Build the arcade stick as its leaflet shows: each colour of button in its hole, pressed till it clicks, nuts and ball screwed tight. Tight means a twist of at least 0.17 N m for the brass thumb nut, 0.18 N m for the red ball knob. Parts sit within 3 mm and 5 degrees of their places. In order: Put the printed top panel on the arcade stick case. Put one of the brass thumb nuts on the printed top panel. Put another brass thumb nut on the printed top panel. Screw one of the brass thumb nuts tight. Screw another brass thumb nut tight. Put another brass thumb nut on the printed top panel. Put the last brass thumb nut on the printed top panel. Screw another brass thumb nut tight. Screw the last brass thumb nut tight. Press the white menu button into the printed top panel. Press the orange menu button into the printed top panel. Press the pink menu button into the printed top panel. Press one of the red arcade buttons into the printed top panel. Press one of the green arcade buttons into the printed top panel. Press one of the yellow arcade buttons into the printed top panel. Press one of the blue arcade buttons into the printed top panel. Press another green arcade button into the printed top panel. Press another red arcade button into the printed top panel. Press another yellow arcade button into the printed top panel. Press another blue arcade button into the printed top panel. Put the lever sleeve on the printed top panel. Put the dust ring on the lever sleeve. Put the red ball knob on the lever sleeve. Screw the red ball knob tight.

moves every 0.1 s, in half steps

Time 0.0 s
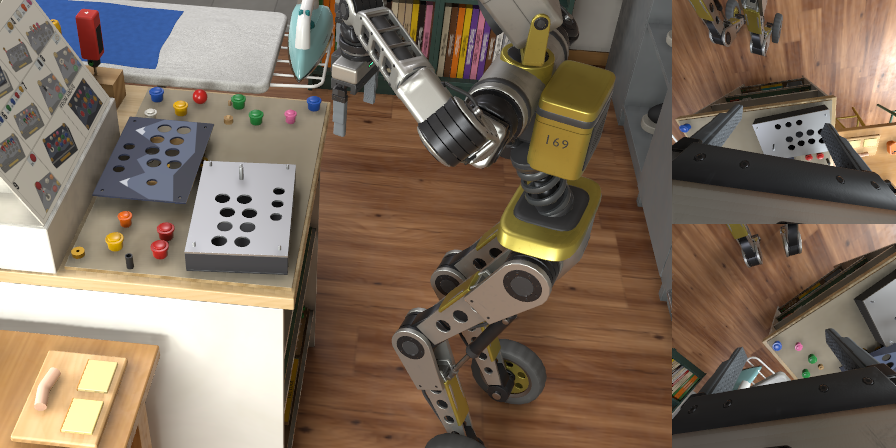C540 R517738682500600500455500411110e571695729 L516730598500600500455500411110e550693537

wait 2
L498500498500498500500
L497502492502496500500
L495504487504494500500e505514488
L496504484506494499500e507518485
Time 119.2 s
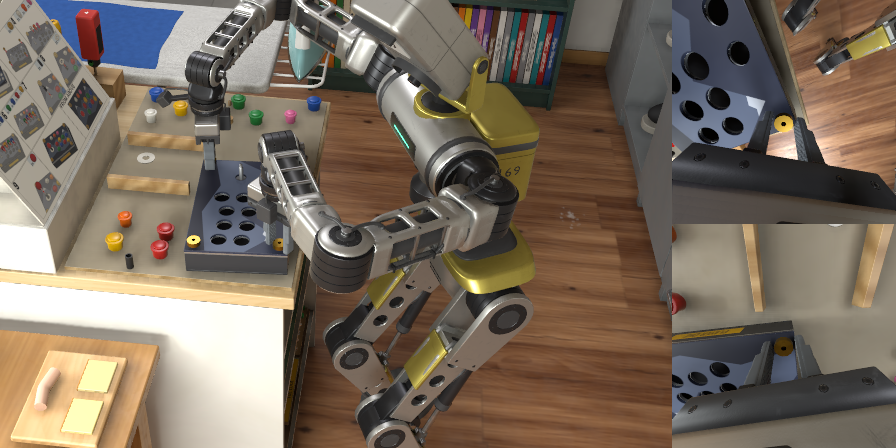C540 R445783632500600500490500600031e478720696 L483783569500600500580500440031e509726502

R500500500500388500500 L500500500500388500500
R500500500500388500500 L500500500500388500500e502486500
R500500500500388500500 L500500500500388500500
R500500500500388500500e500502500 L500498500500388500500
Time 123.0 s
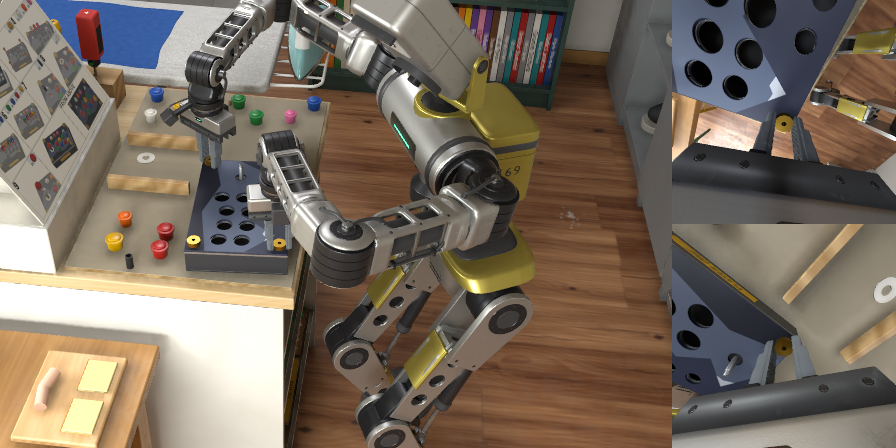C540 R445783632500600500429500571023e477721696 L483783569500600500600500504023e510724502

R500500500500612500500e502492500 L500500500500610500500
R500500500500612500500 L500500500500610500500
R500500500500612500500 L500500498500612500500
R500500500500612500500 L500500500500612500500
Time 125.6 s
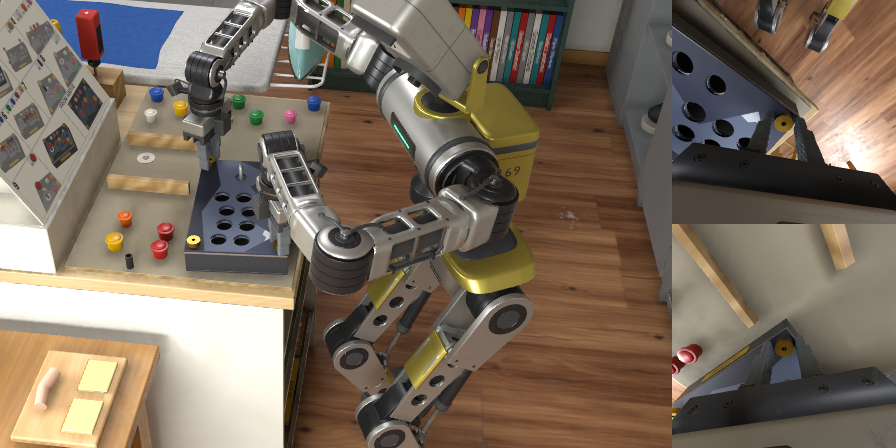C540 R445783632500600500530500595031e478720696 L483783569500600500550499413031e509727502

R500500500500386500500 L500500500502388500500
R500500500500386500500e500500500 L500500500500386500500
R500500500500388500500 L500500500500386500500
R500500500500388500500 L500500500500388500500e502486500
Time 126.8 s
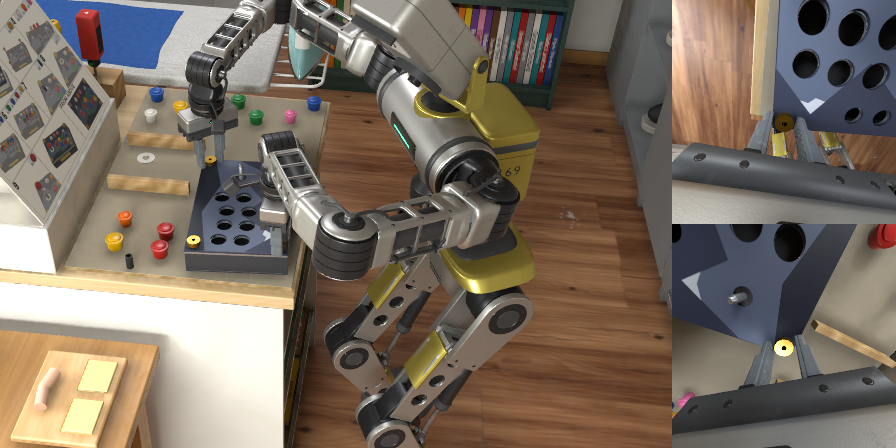C540 R445783632500600500423500436031e477723696 L483783569500600500505500600031e510721502

R500500500500388500500 L500500500500388500500
R500500500500394500500e500500500 L500500500500394500500
R500500500500434500500 L500500500500434500500
R500500500500478500484 L500500500500478500484
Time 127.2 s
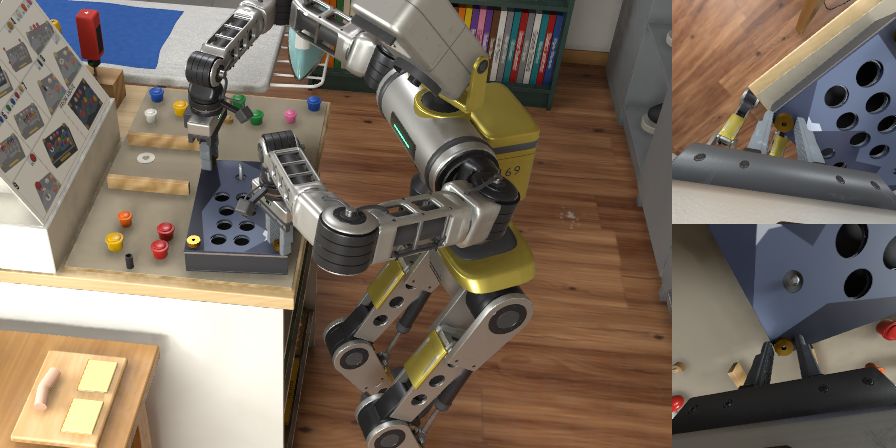C540 R445783632500600500483500401031e477723697 L483783569500600500439500579031e510719503

hold
R500500500500500500500 L500500500500500500500
hold
hold
R500500500500500500491 L500500500500500500491
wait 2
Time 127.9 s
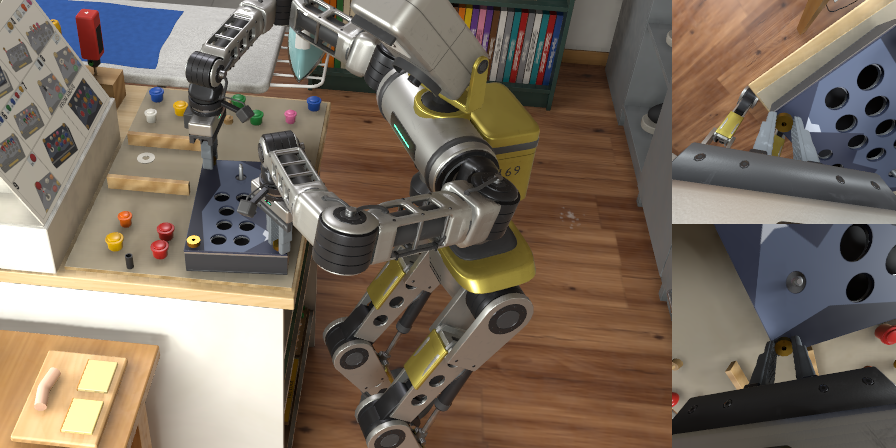C540 R445783632500600500485500401022e477724697 L483783569500600500438500578022e510719503

R500500500500546500500 L500500500500538500500
R500500500500592500500 L500500500500576500500e500502500
R500500500500608500500 L500500500500590500500
R500500500500608500500e500492498 L500500500500590500500
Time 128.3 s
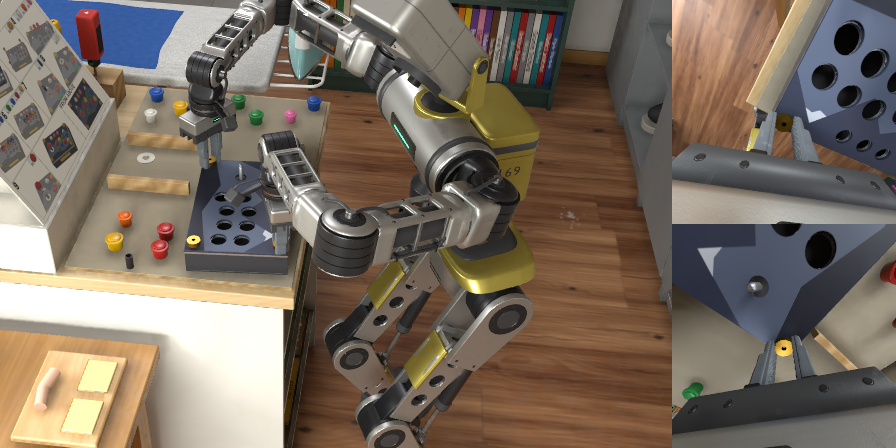C540 R445783632500600500428500430022e477724697 L483783569500600500487500599022e510719503

R500500500500608500500 L500500500500590500500
R500500500500610500500 L500500500500590500500
R500500500500610500500 L500500500500590500500
R500500500500608500500e502490500 L500500500500590500500
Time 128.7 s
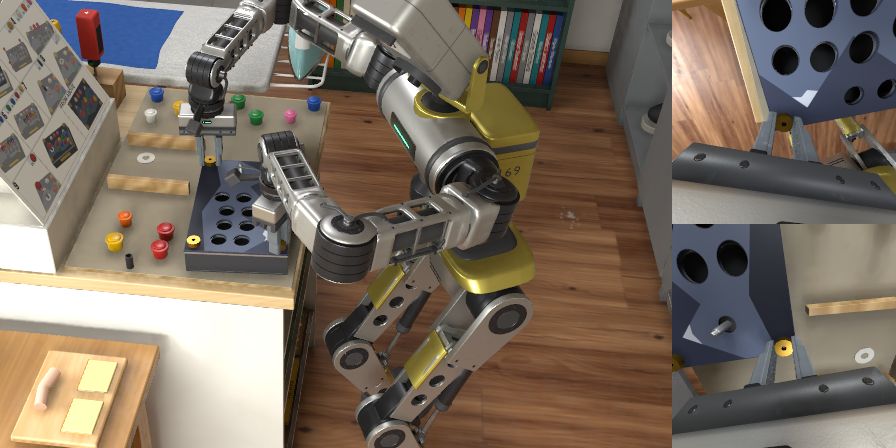C540 R445783632500600500400500506022e477723696 L483783569500600500552500585022e510722502

R500500500500608500500 L500500500500590500500
R500500500500610500500 L500500500500590500500
R500500500500610500500 L500500500500590500500
R500500500498610500500e502494500 L500500500500592500500
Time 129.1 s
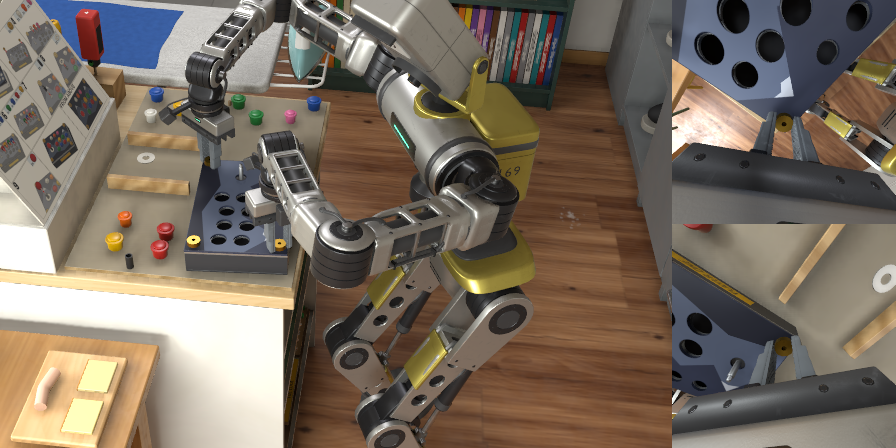C540 R445783632500600500437500577022e477721696 L483783569500600500594500533022e510724502

R500500500498610500500 L500500500500592500500
R500500500500608500500 L500500500500590500500e500498500
R500500500500608500500 L500500500500590500500
R500500500500610500500 L500500500500590500500
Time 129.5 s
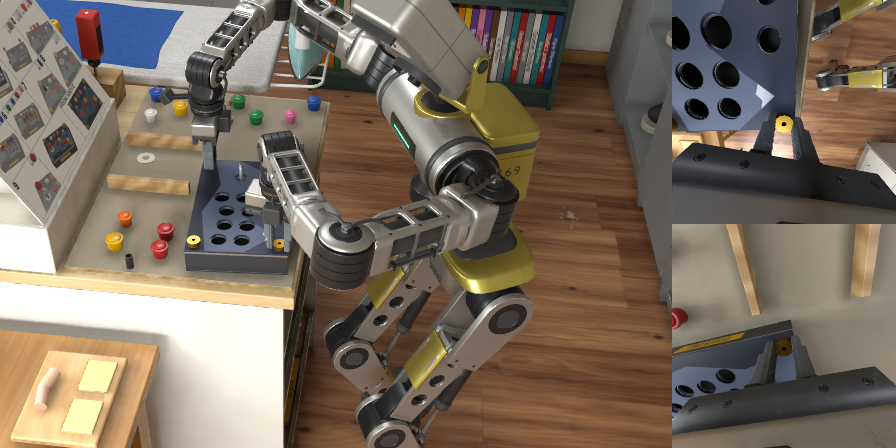C540 R445783632500600500514500599022e477720696 L483783569500600500594500466022e509725502

R500500500500610500500e502492500 L500500500500590500500
R500500500500602500500 L500500500500584500500
R500500500500562500500 L500500500500552500500
R500500500500522500500 L500500500502518500500
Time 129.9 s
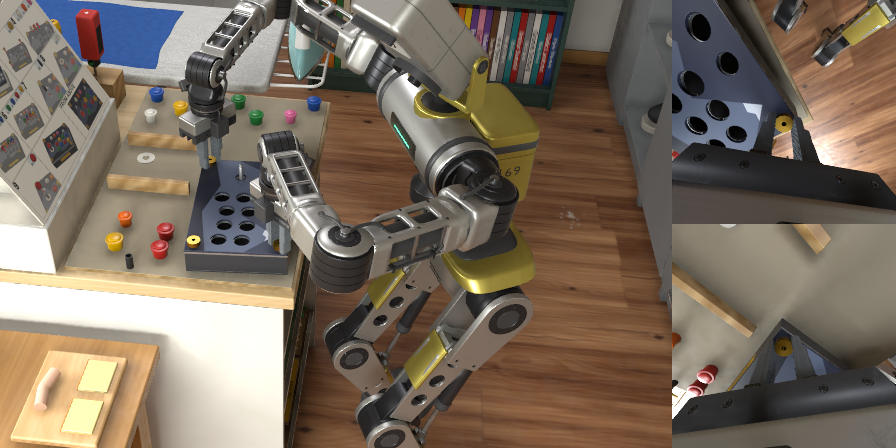C540 R445783632500600500566500575022e478719696 L483783569500600500567499426022e509727502

hold
hold
L500500500500532500500
L500500500500564502500
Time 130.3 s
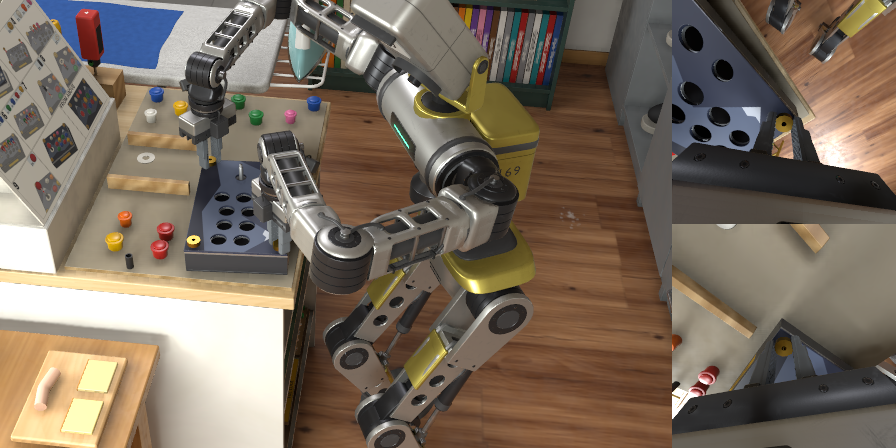C540 R445783632500600500567500574022e478719696 L483783569500600500553500416022e509727502

L500500500500574502500
L500500500500574500500
L500500500500576500500
L500500500500574500500
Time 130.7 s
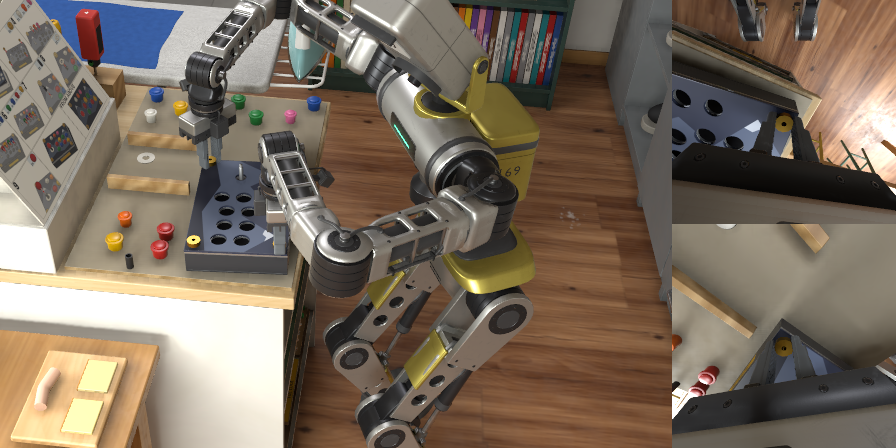C540 R445783632500600500567500574022e478719696 L483783569500600500501500400022e509729502

L500500500500556500500
L500500500500482500500
hold
hold
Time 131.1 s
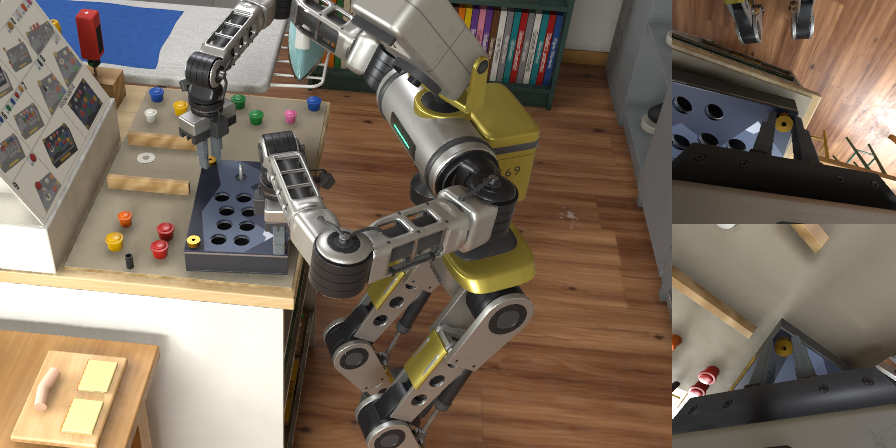C540 R445783632500600500567500574022e478719696 L483783569500600500502500400022e509729502

hold
hold
R500500500500530500500
R500500500500560500500
R500500500500570500500
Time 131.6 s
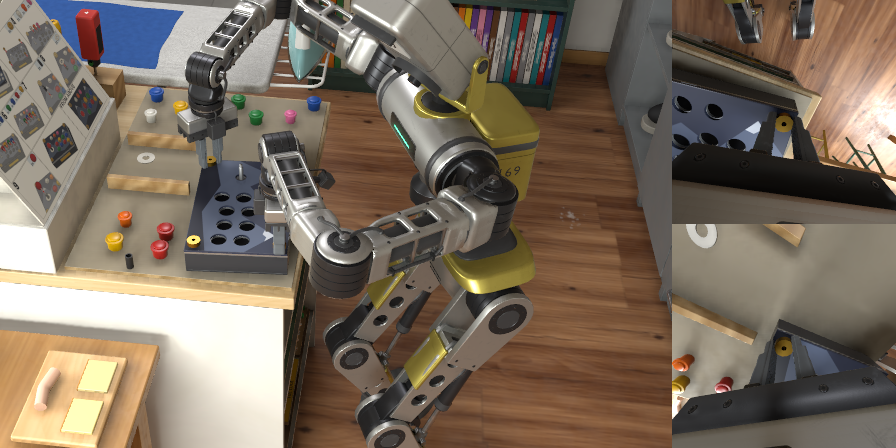C540 R445783632500600500585500552022e478719696 L483783569500600500502500400022e509729502

R500500500500570500500
R500500500500572500500
R500500500500572500500e502492500
R500500500500572500500
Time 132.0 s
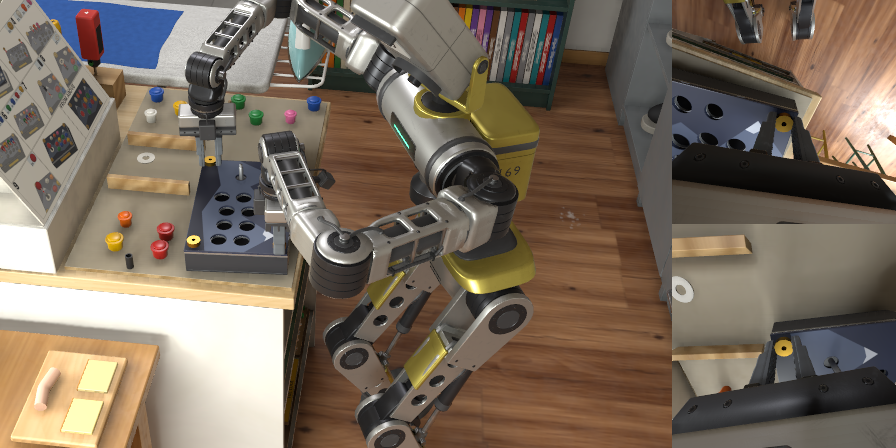C540 R445783632500600500600500503022e478719696 L483783569500600500502500400022e509729502

R500500500500492500500 L500500500500500500500
hold
hold
hold
hold
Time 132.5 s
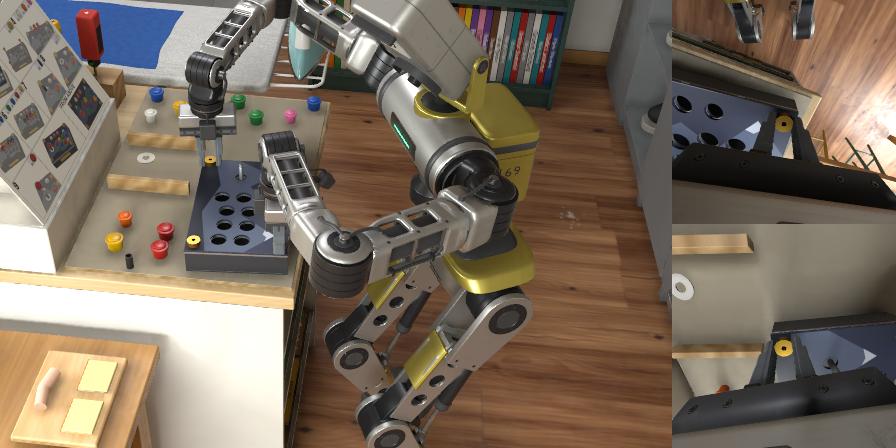C540 R445783632500600500599500512022e478719696 L483783569500600500502500400022e509729502

R500500500500496500512 L500500500500500500512
hold
R500500500500498500500
hold
R500498500
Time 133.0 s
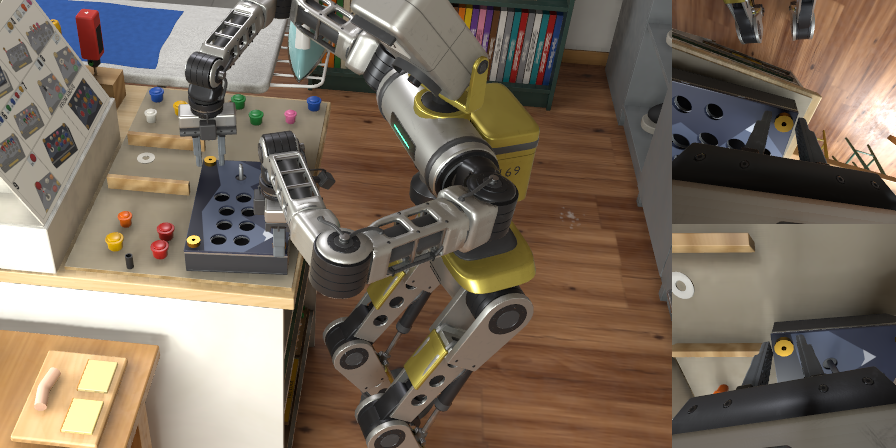C540 R445783632500600500599500513034e478719696 L483783569500600500502500400034e509729502

R498480504500502500500
R491460511500506500491
R470466543500524500500
R445484577500546500500 L500498500
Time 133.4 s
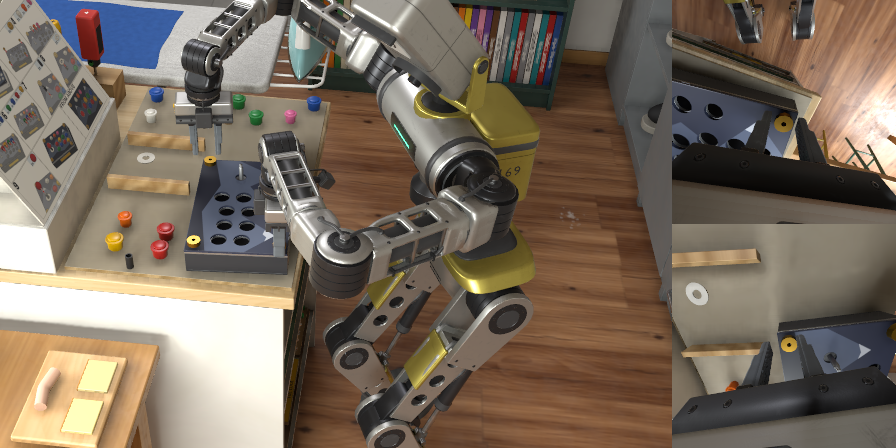C540 R442777636500600500600500505034e480718698 L483783569500600500502500400034e509729502

R428502600500556500500 L502486498
R426512606500560500500 L507468495
R426514606502562500500e511508513 L522454476
R424514607502562500500e502504502 L540450454
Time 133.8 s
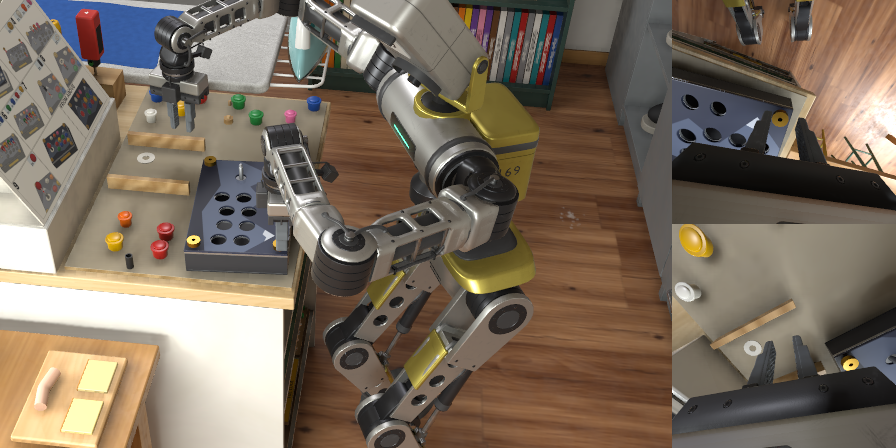C540 R426779659501600499592499461025e483721703 L486777567500600500502500400034e511726500

R422514605502560502500e493506493 L556456435
R424516603502560502500 L567466424
R431516594502554502500 L570472422
R442518579502546502500 L569474424
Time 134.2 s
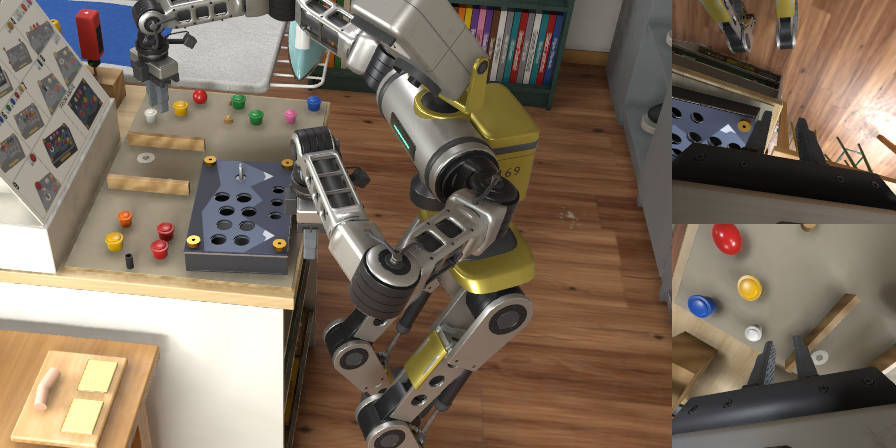C540 R410782681501600499566499425025e480723700 L499768552499600500502500400034e527724485

R459520554502532502500 L560478435
R475522530502518502500 L549482446
R487514513502508500500 L536486461e557496475
R496506504500502500500 L523492474
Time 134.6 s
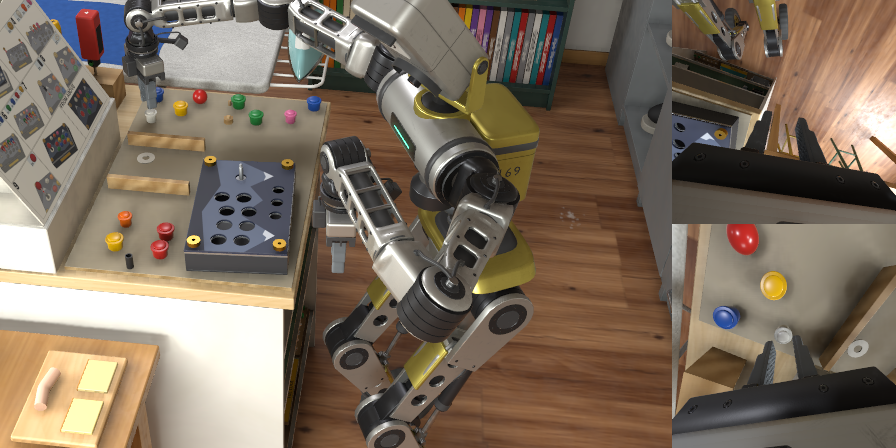C540 R404786689500600500552500415025e476725695 L510764540500600500502500400034e543724477

L511496487
hold
hold
R502512500502502500500
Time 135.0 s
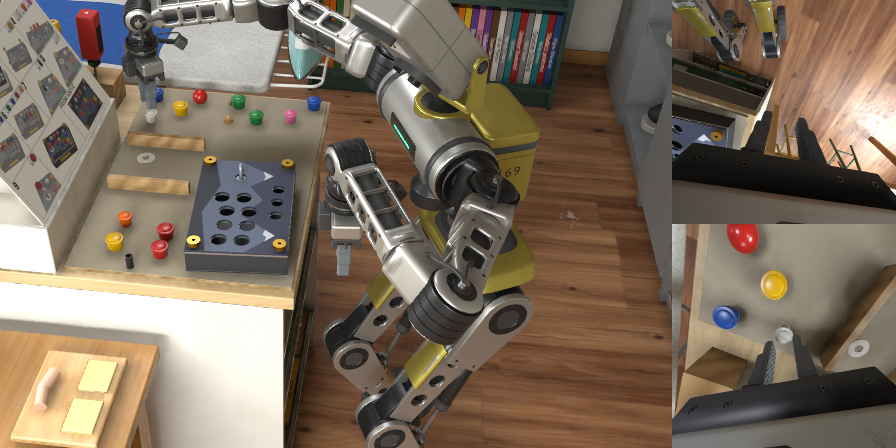C540 R404786689500600500553500415025e476725695 L512764538500600500502500400034e545724476

R504522502
R504526502500502500500
R502522500
R502512500
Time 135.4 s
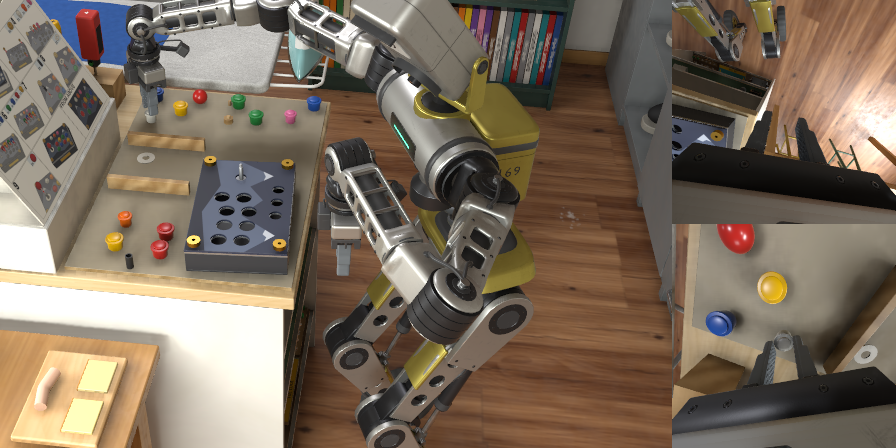C540 R405791690500600500551500414025e476727696 L512764538500600500502500400034e545724476

hold
R500500500
R500500500500500500483
hold
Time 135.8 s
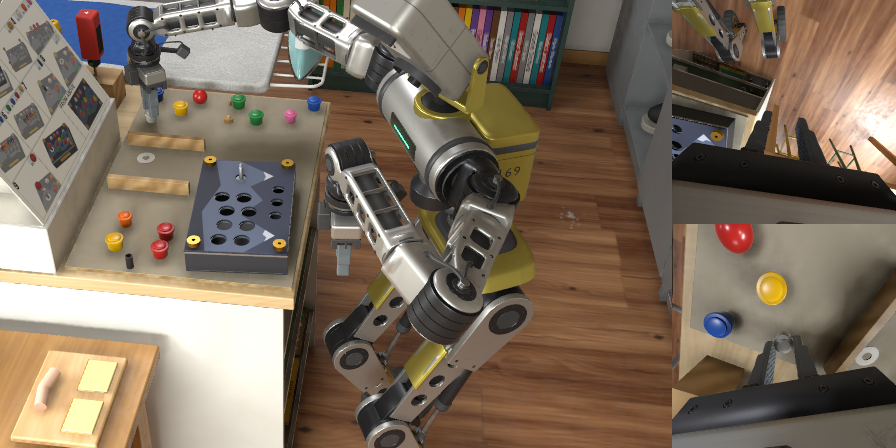C540 R405791690500600500551500414018e476727696 L512764538500600500502500400034e545724476

hold
hold
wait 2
R505480494500498500500
R513458485500492500500
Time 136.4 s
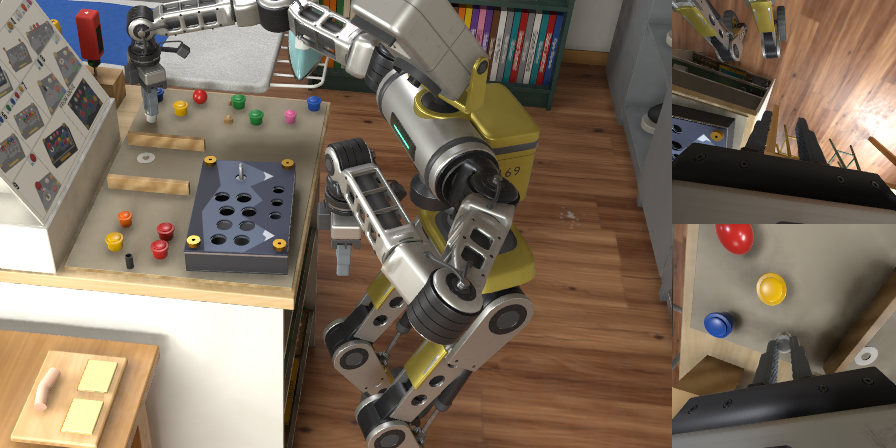C540 R405790689500600500552500415017e477727697 L511764538500600500502500400034e545724476

R538450461500478500500
R564456434500462500500
R580464419500454500500
R587470412500450498500e533488529
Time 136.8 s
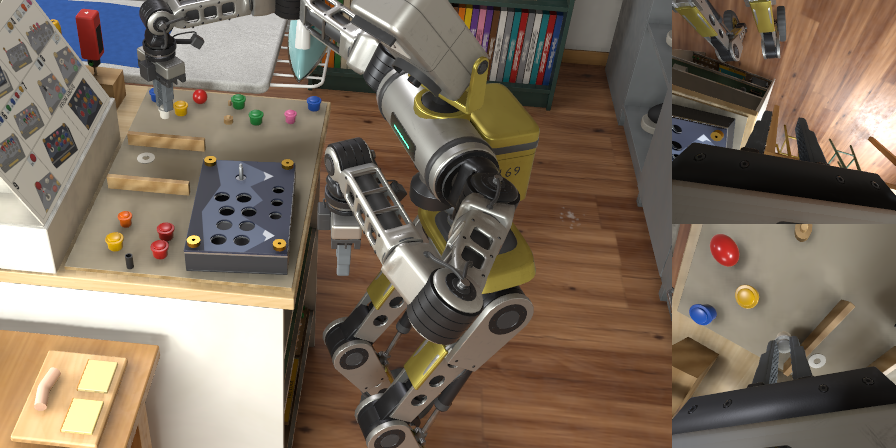C540 R418780677499600501571501430017e485723705 L512764538500600500502500400034e545724476

R589474410500448498500e526486521
R591474410500446498500
R591476410498446498500
R591476410498448496500
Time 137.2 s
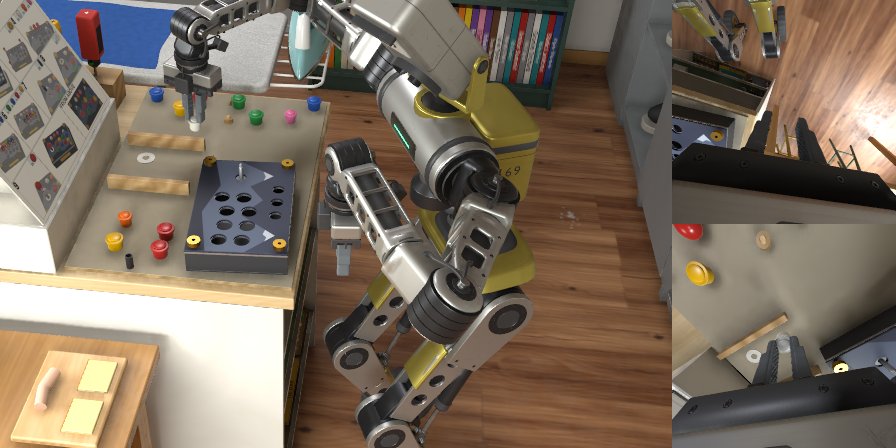C540 R437774657499600501593502464017e489721708 L512764538500600500502500400034e545724476

R589474408500448498500
R589474408500446498500
R589474408500446498500
R589478408500448498500e472460457
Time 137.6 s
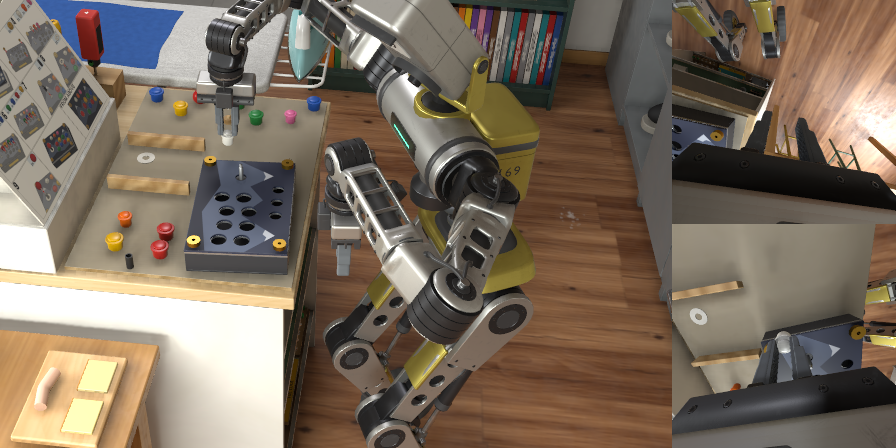C540 R456768637499600501600501503017e485717703 L512764538500600500502500400034e545724476

R591490408500448498500e467458447
R589504412498448498500e464466438
R578520421498454496500e462476436
R562530435498462496500e466484437
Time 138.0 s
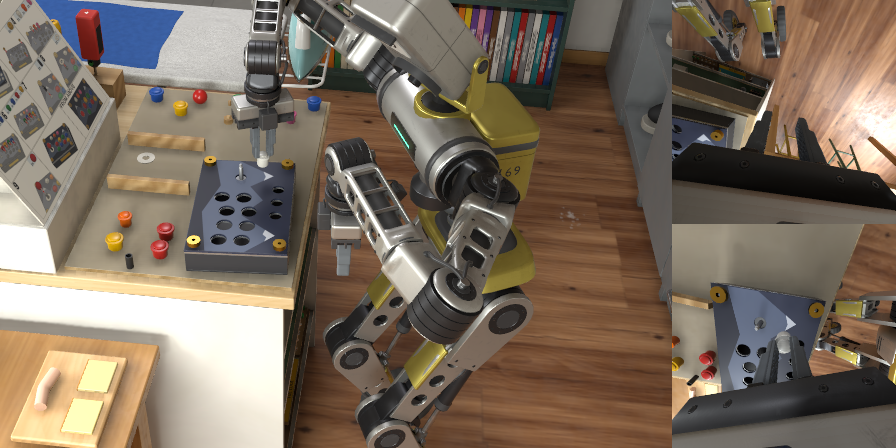C540 R475769619499600501592501539017e477709690 L512764538500600500502500400034e545724476

R542530456498476498500e474494453
R524528476498486500500
R509518489
R502506496
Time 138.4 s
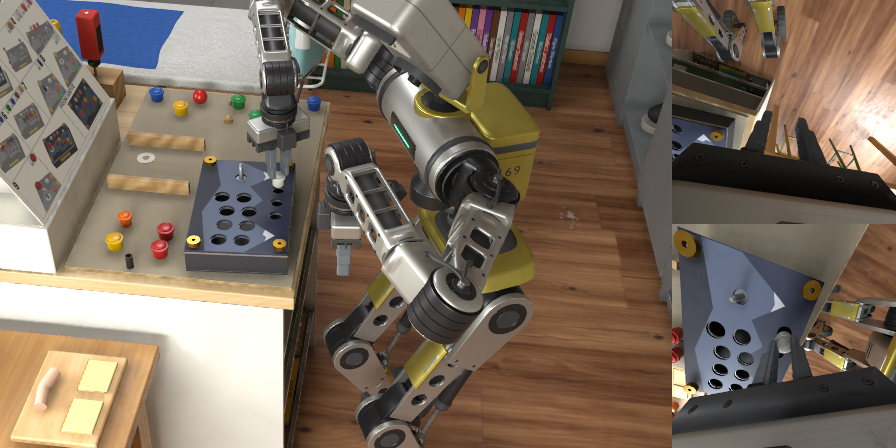C540 R481774613499600500586501550017e473709683 L512764538500600500502500400034e545723476

hold
hold
hold
R500514502500500498500
R500526504
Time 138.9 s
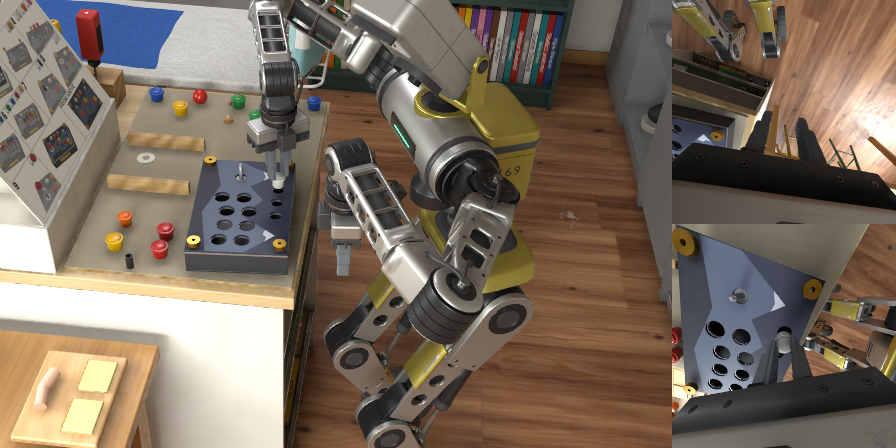C540 R481775613500600500586500550017e473709683 L512764538500600500502500400034e545724476

R500532502
R500532500
R502530500
R500526500
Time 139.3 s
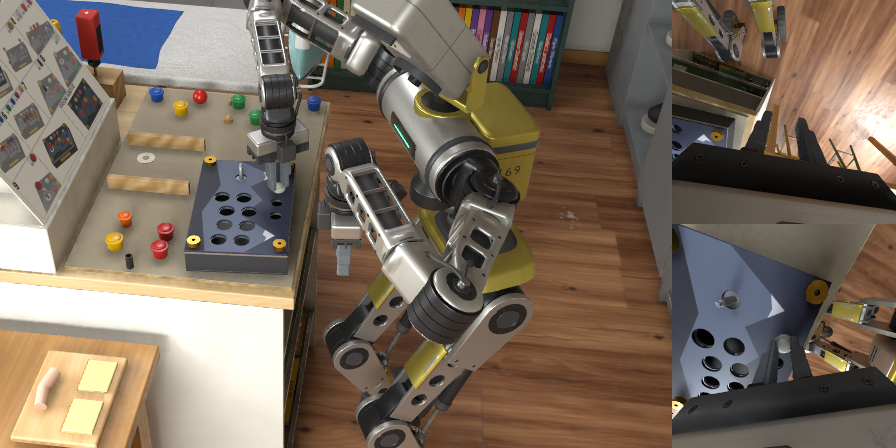C540 R481782613500600500586500550017e472712683 L512764538500600500502500400034e545724476

R500514500
hold
R500514500
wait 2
R500506500
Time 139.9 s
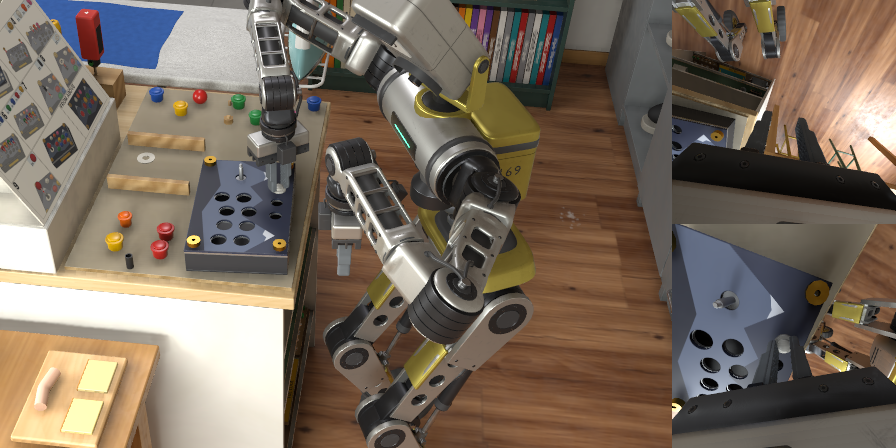C540 R481782613500600500586500550017e472712683 L512764538500600500502500400034e545724476

R500500500500500500510
R500498500500500500508
hold
hold
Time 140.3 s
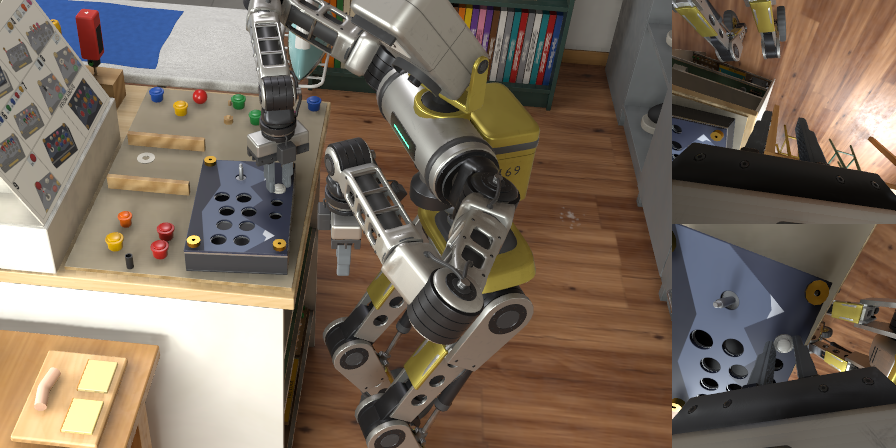C540 R481782613500600500586499550025e472712683 L512764538500600500502500400034e545724476

R498496500
R490484499
R478472496
R445476489
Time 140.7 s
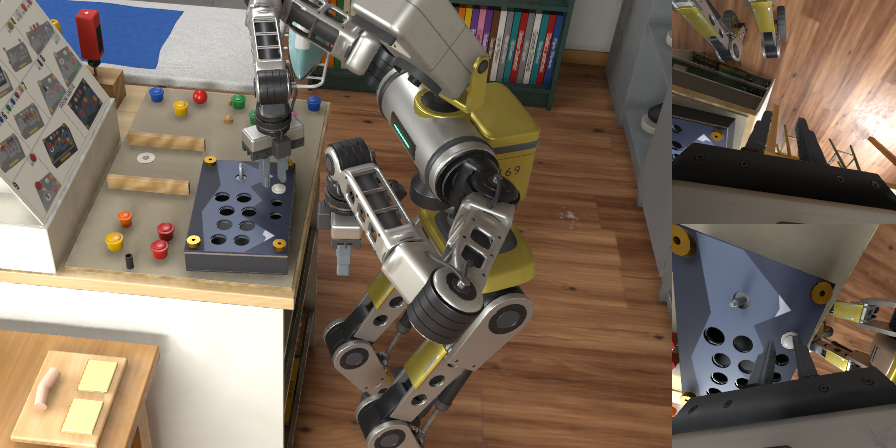C540 R477778612500600500586500550025e472711683 L512764538500600500502500400034e545723476

R411488484
R391500480e486506475
R385508479e483506466
R384510477
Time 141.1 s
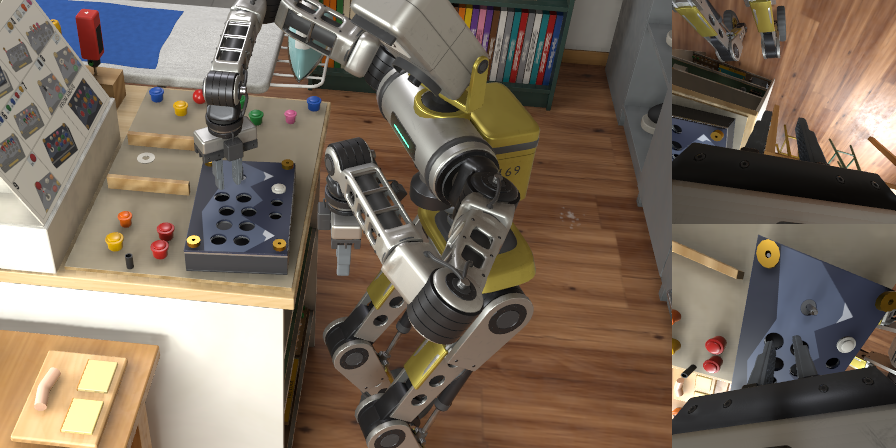C540 R453778608501600500586499550025e469713679 L512764538500600500502500400034e545723476

R384510477
R382512477
R382512477
R385512479
